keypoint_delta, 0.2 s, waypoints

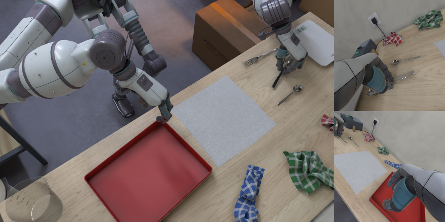R -42 785 461, 0 100 0, 82 0 -57, 44, tips 22 26 153, 30 90 155, 6 90 154. L 461 909 721, 0 100 0, -86 0 51, 1, tips 21 -48 154, 30 -69 155, 6 -69 155. Base. Camera 1790, 0 87 50, 100 0 0

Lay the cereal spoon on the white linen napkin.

R500500500496500502504500497t500500500i500499500m500500500 L497488499504499498497499502t502482493i500514495m500504498 B500500500
